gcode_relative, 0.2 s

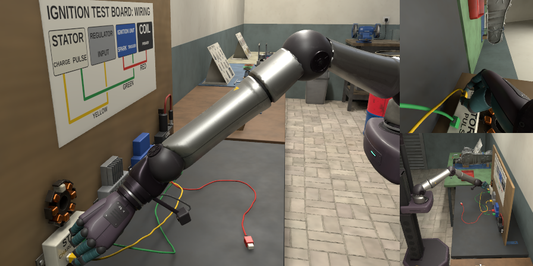R 731 440 72, 71 -1 -70, 0 100 -2, 2, tips 15 35 123, 16 61 125, 7 45 63, -11 43 56, -22 42 51. Base. Camera 384 954 515, 21 -92 -32, -98 -22 0

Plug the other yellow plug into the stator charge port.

G91 G1 X3.9 Y-1.5 Z0.6 A0.0 B0.0 C0.0 S0.0
